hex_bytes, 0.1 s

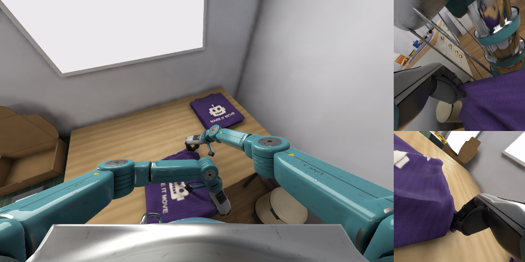R -33 672 393, -14 99 4, -95 -14 29, 0, tips 15 42 123, 21 52 125, 5 53 125. L 90 644 89, 0 100 0, -63 0 78, 1, tips 14 -41 124, 21 -57 126, 4 -56 125. Base. Head 0 52. Camera 689, 0 79 62, 100 0 0

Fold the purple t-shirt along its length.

800800800800800800FFF8008008008008008008008008008087E67FA800800800FFF800800800800800800800800800800800800800800
